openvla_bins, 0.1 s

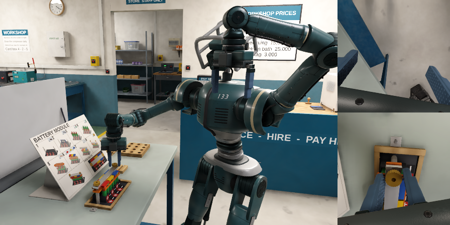R -251 236 1173, -2 97 22, 100 0 9, 30. L 187 -64 766, -1 97 23, 63 19 -76, 110. Base. Camera 610, 1 -97 -23

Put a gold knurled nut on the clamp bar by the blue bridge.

128 128 128 128 128 128 92 128 128 128 128 128 128 255 128 128 128
